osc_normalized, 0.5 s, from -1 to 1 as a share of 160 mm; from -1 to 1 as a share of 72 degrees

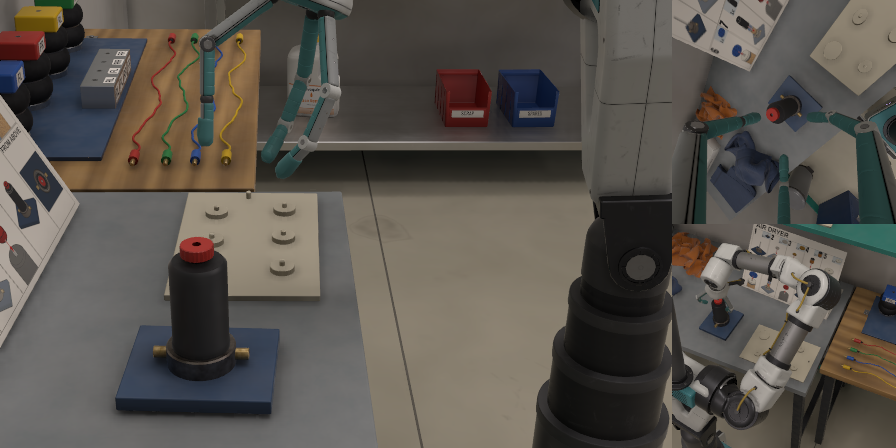R 411 185 232, 29 31 -91, -90 -22 -37, 79, tips 0 -46 199, 40 23 199, -40 23 199. Base. Camera 250 1069 606, 8 -89 -45, -99 -10 2

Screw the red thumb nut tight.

done
